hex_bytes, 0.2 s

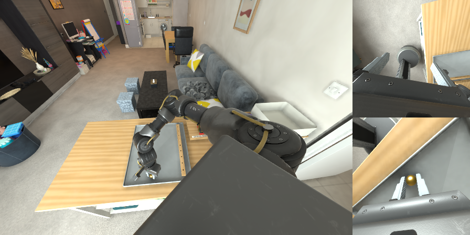R -146 731 250, -4 99 -10, -93 0 37, 26. L -495 325 -10, 0 100 0, 32 0 95, 110. Base. Head -45 45. Camera 755, 0 71 71, 100 0 0

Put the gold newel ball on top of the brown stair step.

8078036F5800800800E5D800800800800800800000800800800800800
